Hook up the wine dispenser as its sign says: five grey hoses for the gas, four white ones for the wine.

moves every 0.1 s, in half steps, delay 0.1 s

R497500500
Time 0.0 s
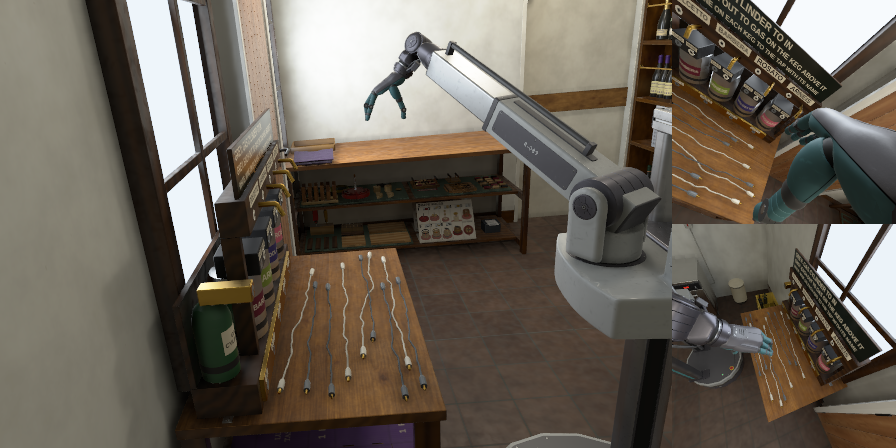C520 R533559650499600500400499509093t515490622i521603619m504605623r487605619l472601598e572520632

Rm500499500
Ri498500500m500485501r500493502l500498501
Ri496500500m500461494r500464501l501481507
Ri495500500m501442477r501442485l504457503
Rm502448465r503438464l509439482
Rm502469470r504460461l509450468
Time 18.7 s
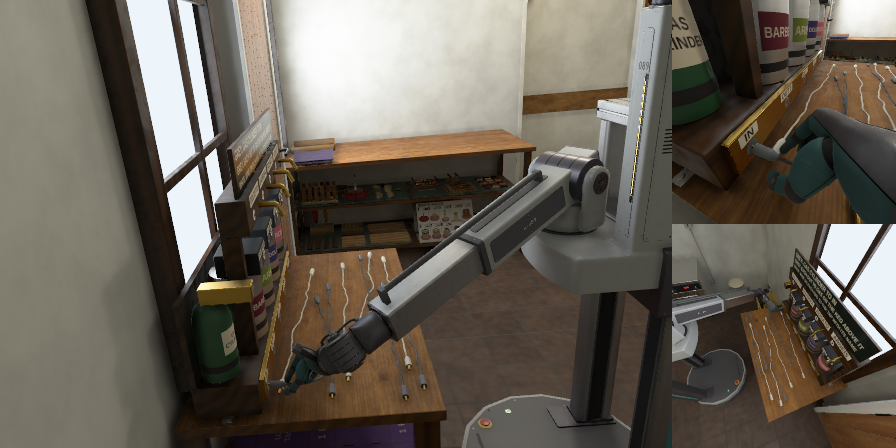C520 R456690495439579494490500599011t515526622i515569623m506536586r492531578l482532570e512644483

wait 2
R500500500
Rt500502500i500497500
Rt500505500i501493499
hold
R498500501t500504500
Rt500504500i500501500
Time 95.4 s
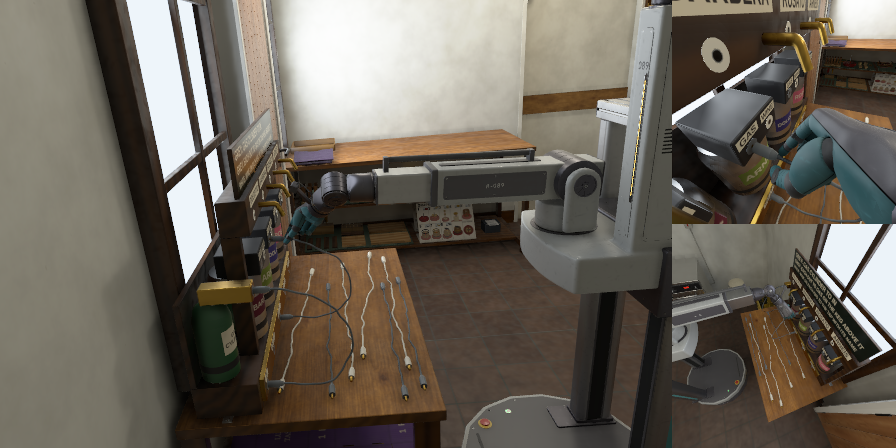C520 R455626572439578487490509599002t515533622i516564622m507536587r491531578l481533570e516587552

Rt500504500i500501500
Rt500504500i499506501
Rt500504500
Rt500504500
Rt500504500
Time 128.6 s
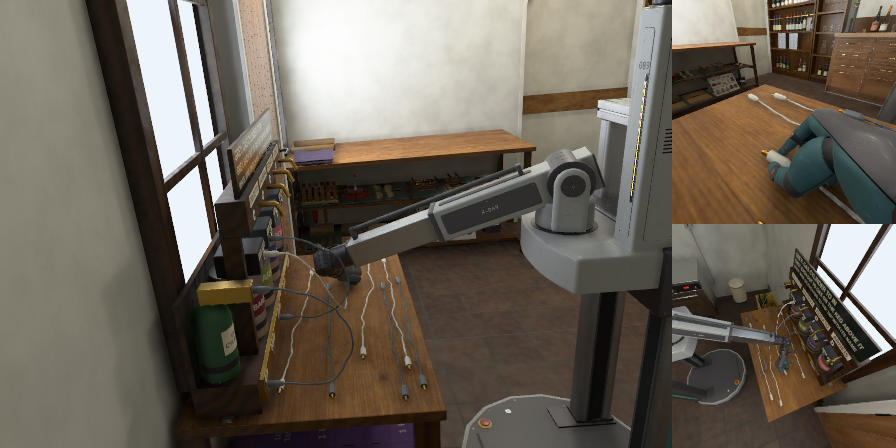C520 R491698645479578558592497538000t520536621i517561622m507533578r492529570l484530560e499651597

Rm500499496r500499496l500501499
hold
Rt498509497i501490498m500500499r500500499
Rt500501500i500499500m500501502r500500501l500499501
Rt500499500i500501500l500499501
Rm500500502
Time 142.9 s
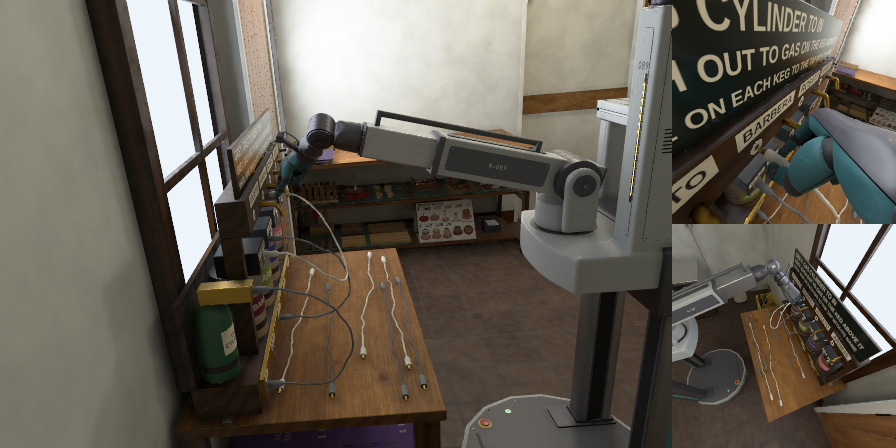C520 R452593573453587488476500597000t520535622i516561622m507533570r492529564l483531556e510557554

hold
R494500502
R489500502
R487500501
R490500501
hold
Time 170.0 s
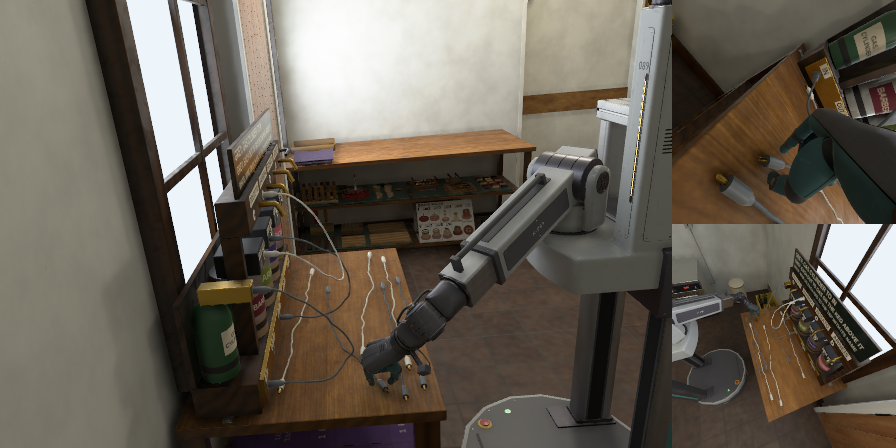C520 R511694498506593536400505504012t515525622i515570623m507534582r492530574l482531565e554635497

hold
Rl500501504
Rm500500501
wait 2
R498480501
R498462504497498500500
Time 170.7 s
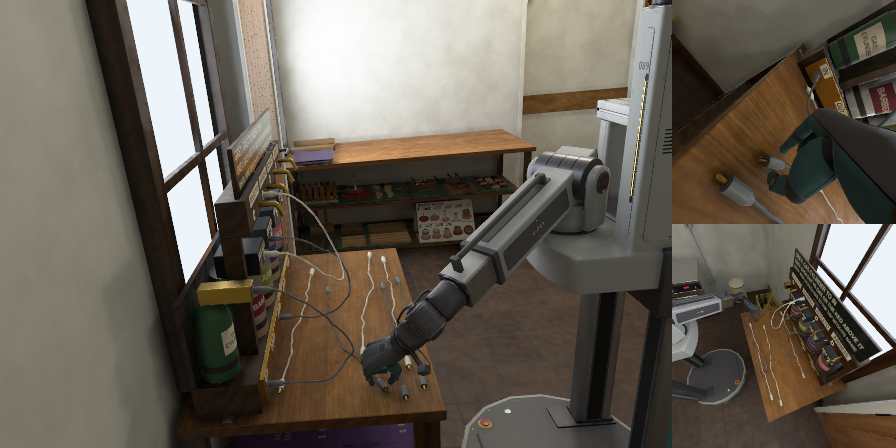C520 R511694498506593536400505504013t515525622i515570623m506536586r491531578l482532570e554635497

R499468508486496502500
R498484513476492503500
R499496514469490501500
R499500514466490501500
R496504514466488501500
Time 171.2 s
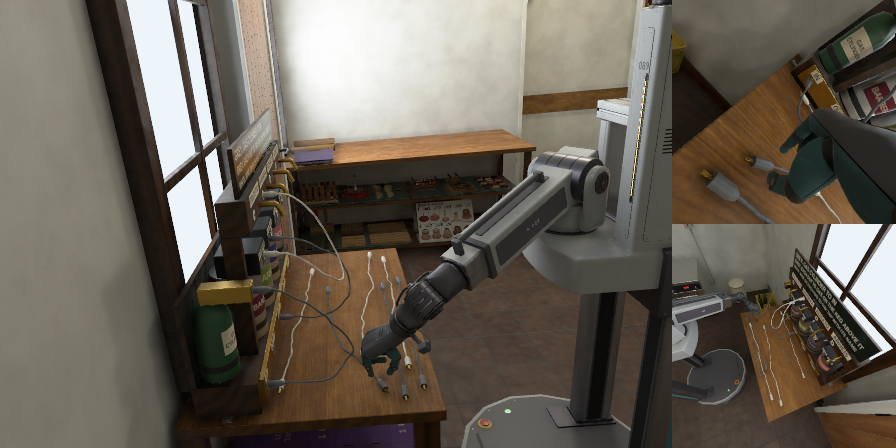C520 R511688500503598521400504497013t515525622i515570623m506536587r491532578l482532570e556628506

R492506512465488499500
R485506510465488499500
R484508512465488499500
R488508513463490498500
R495506515465490496500
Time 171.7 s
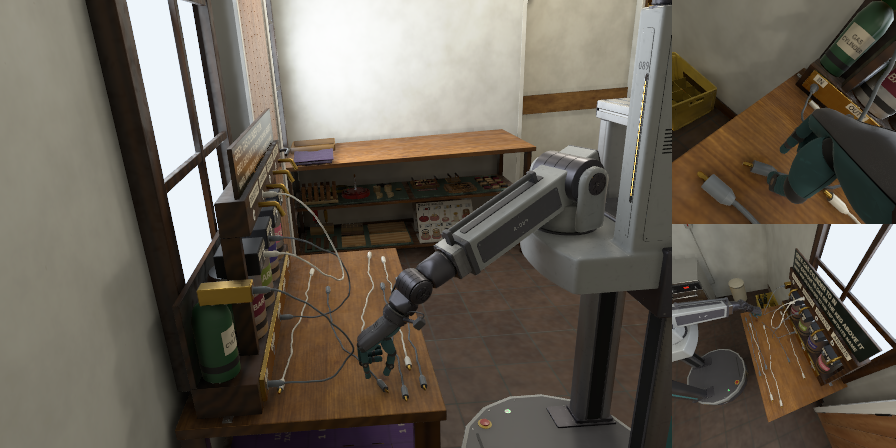C520 R508690501503599488401502485013t515525622i515570623m506536587r491532578l482532570e555630524

R502502517465488496500
R507500518466486495500
R509498516465486493500
R510498515465488493500t500503500i500498500
R505498514468488494500t500504499i500497500
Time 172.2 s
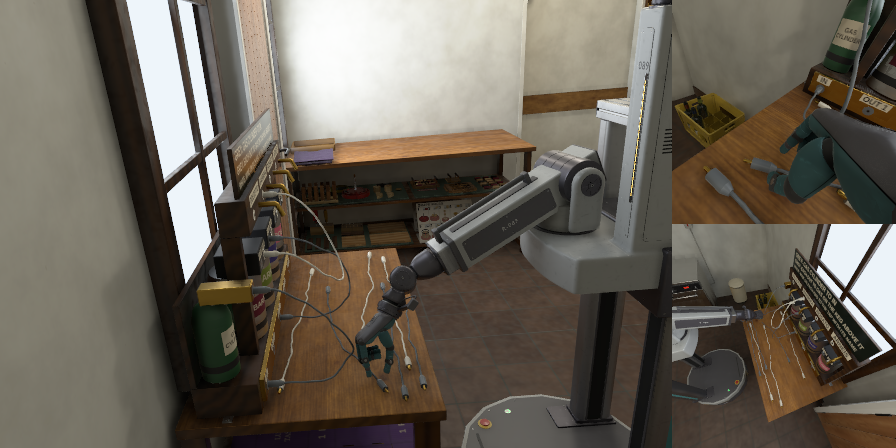C520 R509690504511590457403500474013t515525622i515570623m506536587r491531578l482532570e552635541

R499500511471488494500t501511497i501490498m500499498r500499497l501500499
R497504508478492496500t500502500i500498500m500500501r500500499l500500501
R498502507485494495500m500500501
R498500504492496497500r500500501
hold
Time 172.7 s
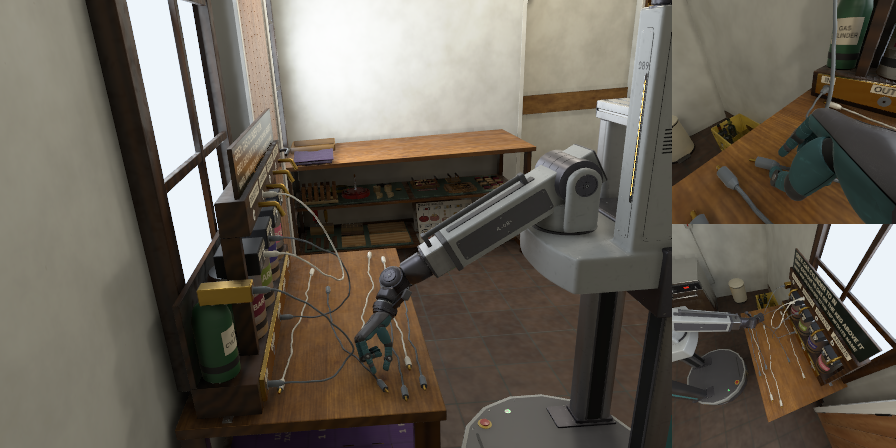C520 R510690506519577439406497466005t515531622i515565623m506536587r491531578l482532570e547642551

Rt500499500
hold
Rr500500499
R498502494500492500500
R495506486500484500500
R493512480500478500500
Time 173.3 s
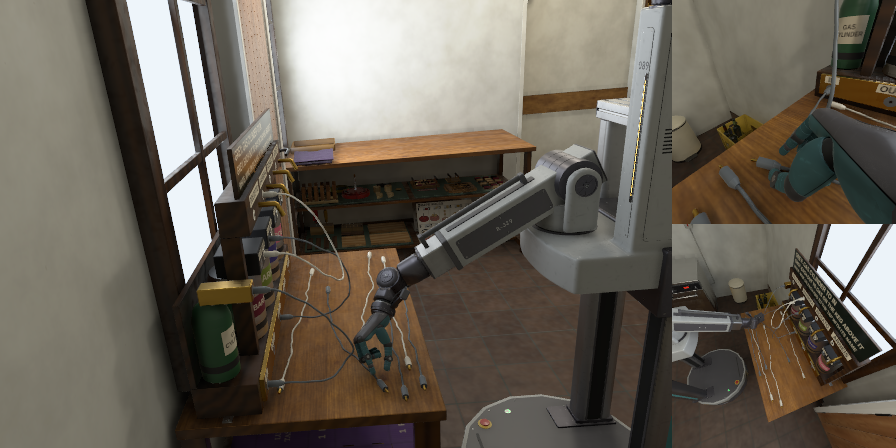C520 R510690505522576439408497462008t515529622i515567623m506536587r491531578l481532571e546643551

R494518478500478500500
R498528483499484498500
R499532490
R500522497
hold
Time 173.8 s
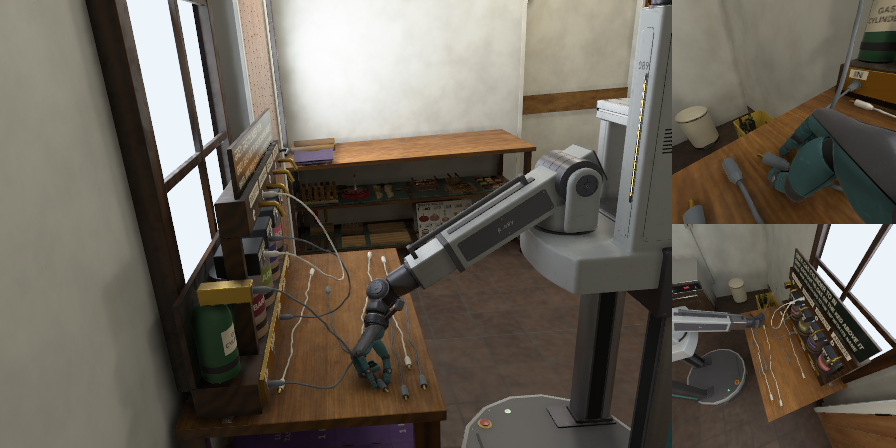C520 R510696501531576442414497450007t517529622i515567623m506536587r491532578l481532571e538648549

hold
R499504498t497498501
Rt497499501i500498500
Rt498503500i501495499
R500506500i501495499
Rt497504500
Rt497503500i500502500
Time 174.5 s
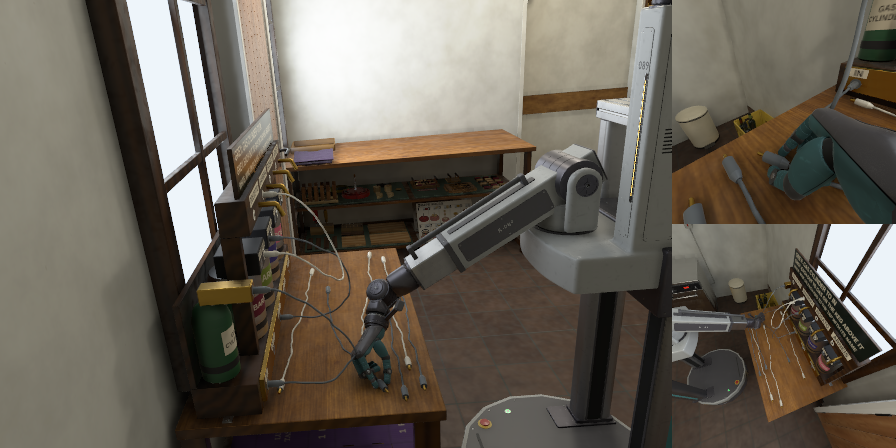C520 R510696501531576442414497450003t518532622i516562622m506536587r491532578l481532571e538649549

Rt497503500i499508501
Rt497504498i500501500m500500499r500500499l501500499
Rt498511496i501491498m500498496r500499496l502500497
Rt499517493i503482496l502499496
Rt499514494i502484496m500498496r500499496l502499496
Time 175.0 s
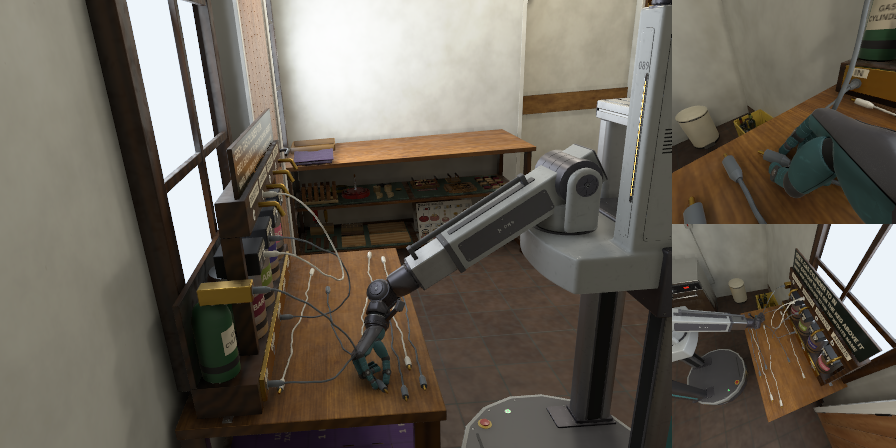C520 R510697501531576442414497450000t518536620i516565622m506536586r491531578l482532569e538649549

Rm500498496r500499496l502499496
R497504500t499513495i501485496m501498496r500499496l501499496
R497506500m501499496r500499496l501499496
Ri502485496m500499496r500499496l501499496
Rm500499496r500499496l501500497
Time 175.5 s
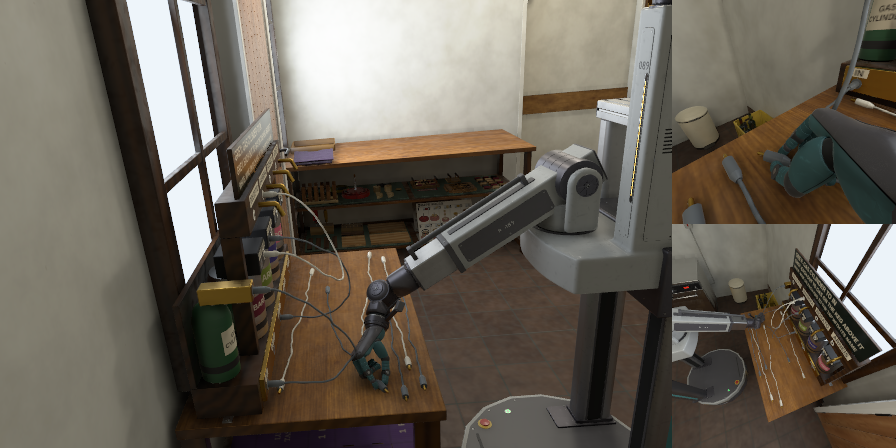C520 R510697501531575442414497450000t518538620i516563622m507533579r491530572l483530562e538649548

Rt499514494m500499496r500499496
Rm500499496r500499496l500501499
hold
Rm500500497r500500496l500501499
R500502500
R500486500
R500464503m500500497r500500497l500500499
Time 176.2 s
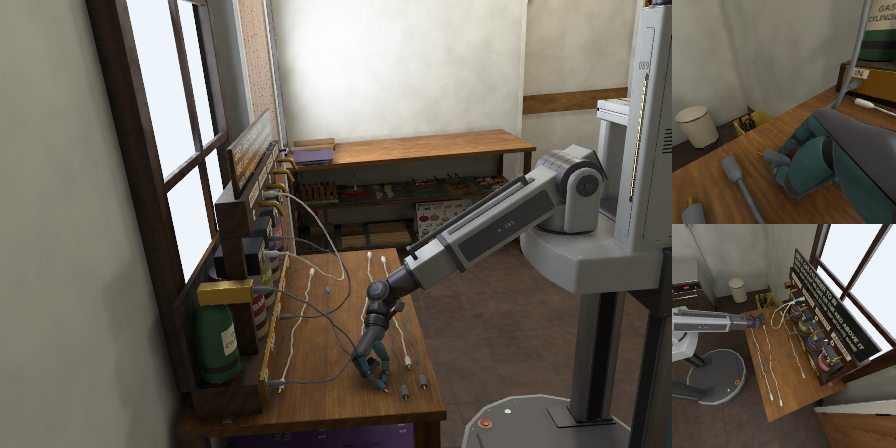C520 R510697501531575442414497450000t518538620i516563622m507532573r492528566l483531558e538649549

R508442515503506497500t500508497i501491498r500500497
R515434529505514496500t501503499i500496499r500500497
R521452548505524493500t501505499i501494499m500501499
R517474562506530489500t501508498i501491498l501500501
R495492568505532488500t501510497i502489498
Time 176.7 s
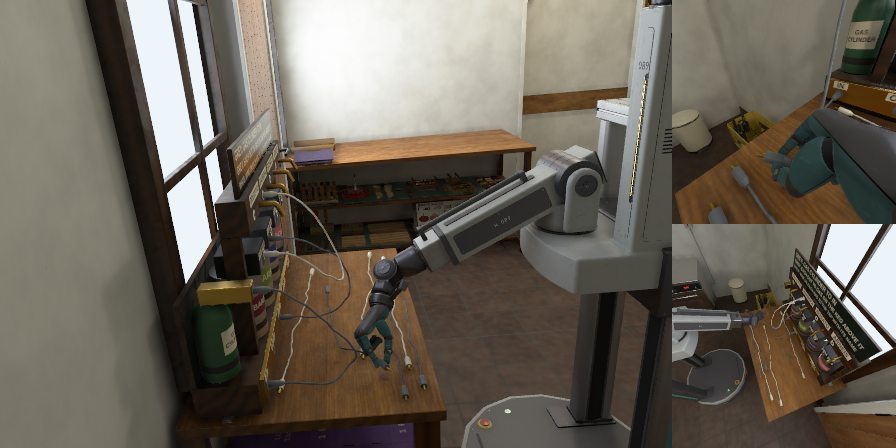C520 R513683507527576441409501459000t516537621i516564622m507532570r492528564l483531556e546636552

R474502571505534488500t501512495i502487497
R468506570505534488500t501514494i502485496
R469504567505534488500t502515493i502483495
R469504562504534489500
R469504553504534489500t503518493i503482495
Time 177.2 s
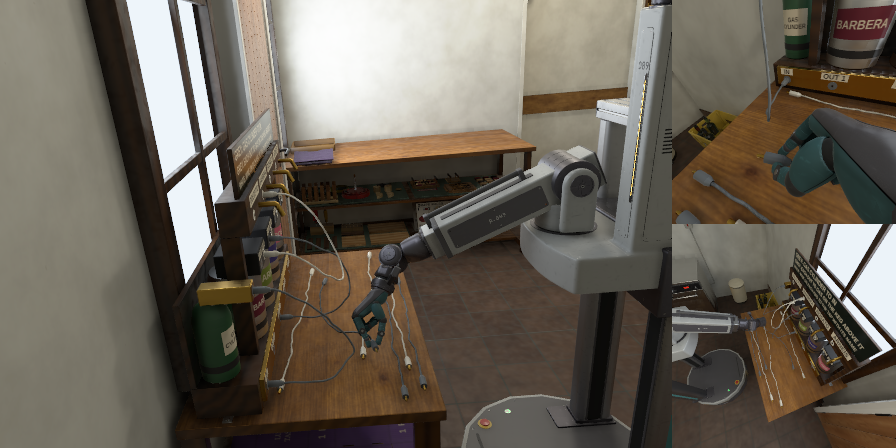C520 R508683526517576438401514490000t515538621i516563622m507533570r492528564l483531556e549632562

R472504543502534490500
R471502533501536492500
R471502525499536493500
R473502518500536494500
R474504510500536494500t502514495i502483496
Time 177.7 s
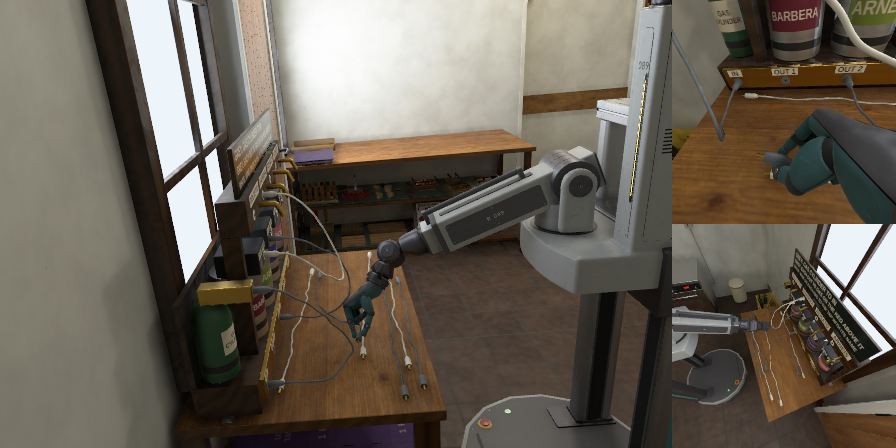C520 R500683536502576435405523523000t515538621i516563622m507533570r492528564l483531556e549631564

R476504503498536494500t502516494i502481495
R479502500499536496500t502514494i502484496
R480500496499536496500t502511496i501493499
R482498492497536497500t502510496i500496499
R484498490497536497500
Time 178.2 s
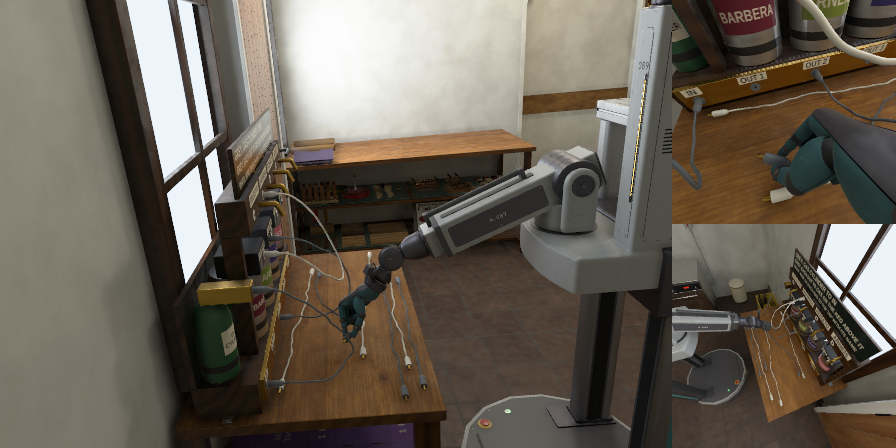C520 R493684537484575436420528553000t515536622i516561622m507533570r492528564l483531556e548630557

R488498492497536497500
R491498492497538500500t502509497i501493499
R492496494497538500500
R492496494497536500500
R478502496497536500500
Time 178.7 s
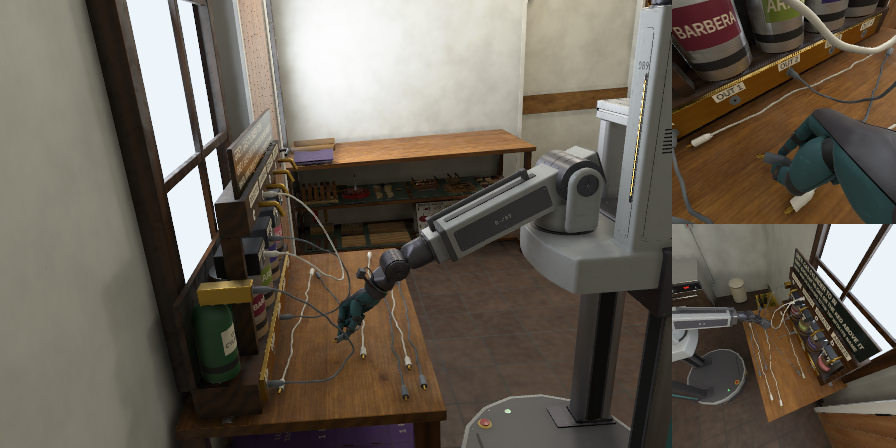C520 R489683535464574443443531576000t515537622i516563622m507533570r492528564l483531556e549629546

R461510495496538498500
R445514492496538498500
R438516490497536500500
R433518490498534501500
R433516490497532500500
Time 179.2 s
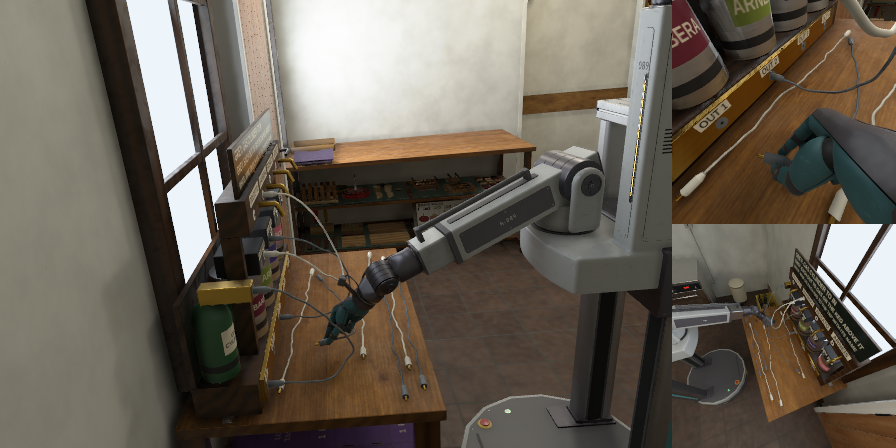C520 R478686533447573457472533590000t515537622i516563622m507533570r492528564l483531556e537632535

R434510494497524500500
R439506497498512501500
R449502499500504500500
R459500501
R476500503
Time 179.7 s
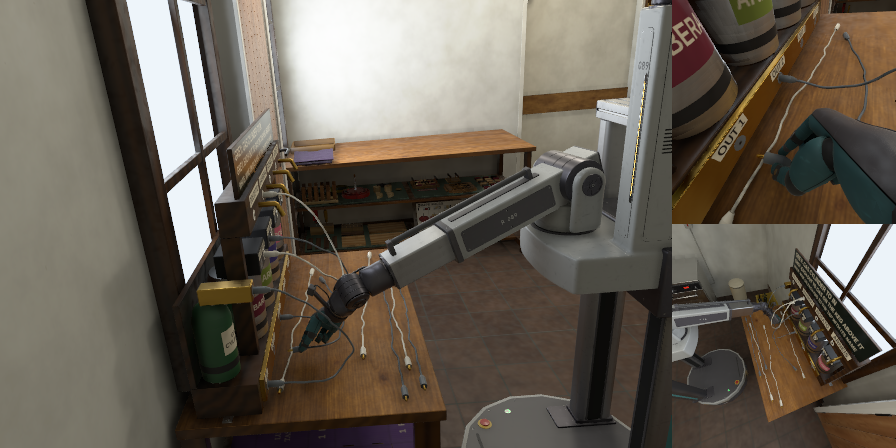C520 R460688531440573466489534593000t515537622i516563622m507533570r492528564l483531556e519635528

hold
hold
hold
R496500501498506501500
R491498502498510501500
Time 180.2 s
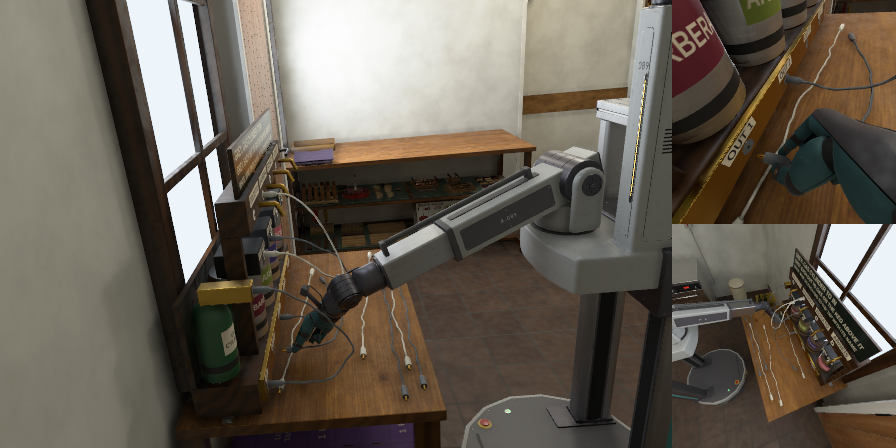C520 R457688531440573466489534593000t515537622i516563622m507533570r492528564l483531556e516636528

R487498501501512502500
R487498501501514502500
R489500499498514501500
R492500499498510501500
R496500501500506500500
